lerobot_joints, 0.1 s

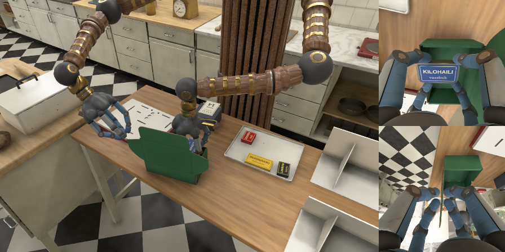R joints 51 76 -97 69 118 -71 -129, 777 -280 216, -4 61 -79, -74 52 43, 20, tips 0 -20 179, 20 0 179, 0 19 179, -20 0 179. L joints 17 67 -96 86 67 -83 -59, 654 -54 109, -1 0 -100, 65 76 0, 75, tips 0 47 178, 47 2 178, -2 -48 178, -48 -1 178. Torso joints 517. Base. Camera 1333 276 863, -69 -33 -65, -41 91 -3
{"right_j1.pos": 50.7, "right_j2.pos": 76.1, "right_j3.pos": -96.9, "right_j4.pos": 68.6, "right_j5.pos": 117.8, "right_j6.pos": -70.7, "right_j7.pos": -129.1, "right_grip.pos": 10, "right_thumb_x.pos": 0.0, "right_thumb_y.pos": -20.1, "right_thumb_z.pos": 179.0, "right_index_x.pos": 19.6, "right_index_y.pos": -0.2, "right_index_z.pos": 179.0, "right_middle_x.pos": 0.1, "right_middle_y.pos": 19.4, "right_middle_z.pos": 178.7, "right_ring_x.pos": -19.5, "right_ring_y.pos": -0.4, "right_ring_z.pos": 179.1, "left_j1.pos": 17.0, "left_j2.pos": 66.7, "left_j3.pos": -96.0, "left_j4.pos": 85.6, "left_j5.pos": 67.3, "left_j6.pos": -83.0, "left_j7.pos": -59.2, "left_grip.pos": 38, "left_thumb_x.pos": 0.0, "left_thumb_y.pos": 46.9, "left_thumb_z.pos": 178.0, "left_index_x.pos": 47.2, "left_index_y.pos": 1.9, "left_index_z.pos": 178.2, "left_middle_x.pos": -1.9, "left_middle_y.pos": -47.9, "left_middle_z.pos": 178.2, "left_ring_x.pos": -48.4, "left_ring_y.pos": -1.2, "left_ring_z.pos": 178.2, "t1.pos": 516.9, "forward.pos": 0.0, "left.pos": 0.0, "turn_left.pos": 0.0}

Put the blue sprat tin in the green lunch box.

{"right_j1.pos": 50.7, "right_j2.pos": 76.1, "right_j3.pos": -96.9, "right_j4.pos": 68.7, "right_j5.pos": 117.8, "right_j6.pos": -70.7, "right_j7.pos": -129.1, "right_grip.pos": 10, "right_thumb_x.pos": 0.0, "right_thumb_y.pos": -20.1, "right_thumb_z.pos": 179.1, "right_index_x.pos": 19.9, "right_index_y.pos": -0.3, "right_index_z.pos": 179.2, "right_middle_x.pos": 0.1, "right_middle_y.pos": 19.4, "right_middle_z.pos": 179.0, "right_ring_x.pos": -19.9, "right_ring_y.pos": -0.4, "right_ring_z.pos": 179.3, "left_j1.pos": 10.8, "left_j2.pos": 66.9, "left_j3.pos": -94.2, "left_j4.pos": 79.6, "left_j5.pos": 67.6, "left_j6.pos": -81.8, "left_j7.pos": -59.2, "left_grip.pos": 31, "left_thumb_x.pos": 0.0, "left_thumb_y.pos": 39.1, "left_thumb_z.pos": 175.3, "left_index_x.pos": 35.1, "left_index_y.pos": -7.3, "left_index_z.pos": 174.2, "left_middle_x.pos": 7.0, "left_middle_y.pos": -34.9, "left_middle_z.pos": 174.2, "left_ring_x.pos": -34.4, "left_ring_y.pos": 6.8, "left_ring_z.pos": 173.9, "t1.pos": 517.2, "forward.pos": 0.0, "left.pos": 0.0, "turn_left.pos": 0.0}
